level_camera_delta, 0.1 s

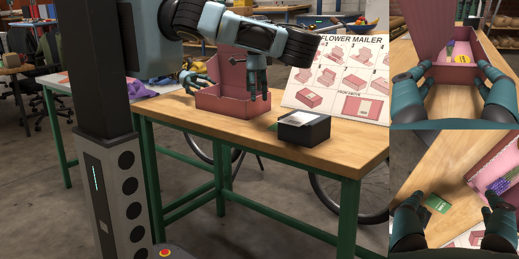R 187 350 1267, -1 100 0, 1 0 100, 111, tips 18 -64 131, 19 63 131, -19 63 131, -19 -64 131. L 14 396 1550, 68 33 -65, -69 0 -72, 81, tips 20 49 131, 19 -48 131, -19 -48 132, -19 48 132. Base. Camera 1282, -3 35 94, 100 7 0

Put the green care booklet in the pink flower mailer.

R546517463500547499499t500500500i500500500m500499500r500500500 L500504500501500501502t499500500i500499500m500500500r500500500 B500500500
